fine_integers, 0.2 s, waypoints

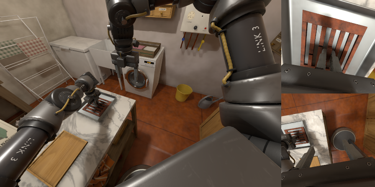R 511 -118 350, 0 0 -100, -65 -76 0, 80. L 687 117 28, 0 0 -100, 71 -70 0, 12. Base. Head -23 46. Camera 126 -30 631, 64 -27 -72, -38 -92 0
51089,-11842,35007,-29434,10927,9,8002,68711,11681,2842,-28992,-12060,2,1173,0,0,0,-3927,8006

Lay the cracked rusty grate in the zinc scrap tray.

51000,-11885,35052,-29429,10925,-1,8002,68614,11663,2947,-28978,-12060,-51,0,0,0,-4,-3908,8003
